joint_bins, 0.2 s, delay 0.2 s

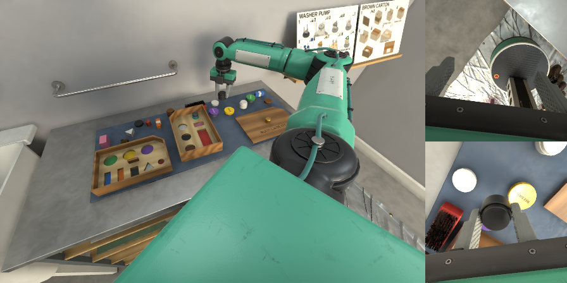R joints 81 83 -83 90 88 -89 81, 503 -626 108, 0 -1 -100, -96 -28 0, 40. L joints 101 62 -68 116 110 -115 60, 447 306 345, 0 0 -100, 0 -100 0, 110. Torso joints 576. Base. Head -50 50. Camera 90 -70 567, 42 -48 -77, -76 -64 -1

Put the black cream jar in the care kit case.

132 122 124 147 127 127 153 68 128 128 128 128 128 128 128 255 128 128 128 128 128 128
